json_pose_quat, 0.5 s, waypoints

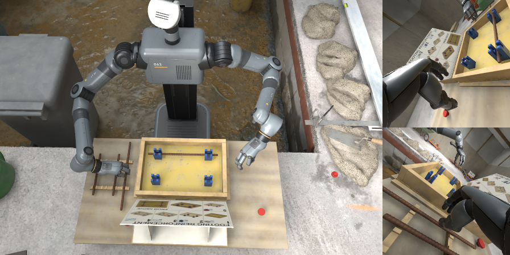R 528 -248 247, 0 26 -97, 0 97 26, 23, tips 17 27 123, 25 66 125, 6 67 124, -13 40 67. L 500 343 339, 39 -4 -92, -58 77 -28, 66, tips 17 -5 124, 27 -88 125, 6 -88 125, -13 -40 66. Base. Camera 966 120 1609, -45 -2 -89, -3 100 -1
{"right": {"position": [0.528, -0.248, 0.247], "rotation": [0.001, 0.001, 0.991, 0.132], "gripper": 0.023, "thumb": [0.017, 0.027, 0.123], "index": [0.025, 0.066, 0.125], "middle": [0.006, 0.067, 0.124], "ring": [-0.013, 0.040, 0.067]}, "left": {"position": [0.500, 0.343, 0.339], "rotation": [0.179, -0.331, 0.922, -0.088], "gripper": 0.066, "thumb": [0.017, -0.005, 0.124], "index": [0.027, -0.088, 0.125], "middle": [0.006, -0.088, 0.125], "ring": [-0.013, -0.040, 0.066]}, "base": [0.000, 0.000, 0.000]}

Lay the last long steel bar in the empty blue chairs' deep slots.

{"right": {"position": [0.525, -0.245, 0.197], "rotation": [-0.002, 0.002, 0.992, 0.128], "gripper": 0.015, "thumb": [0.017, 0.031, 0.123], "index": [0.025, 0.060, 0.125], "middle": [0.006, 0.062, 0.124]}, "left": {"thumb": [0.016, -0.005, 0.124]}}
